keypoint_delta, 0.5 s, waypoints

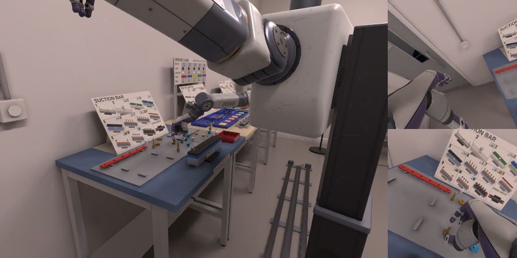R -73 335 956, -12 97 -22, -87 0 48, 15, tips 15 25 125, 16 68 125, 6 43 75, -10 40 67, -21 39 60. L -184 -121 509, 0 100 0, 98 0 -20, 96, tips 15 12 123, 21 -106 124, 4 -106 125, -13 -107 122, -28 -104 102. Base. Camera 1257, 0 28 96, 100 -1 0

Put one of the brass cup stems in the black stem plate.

R501542500503501499495501503t500500500i500500500m500500500r500500500l500500500 L500500500
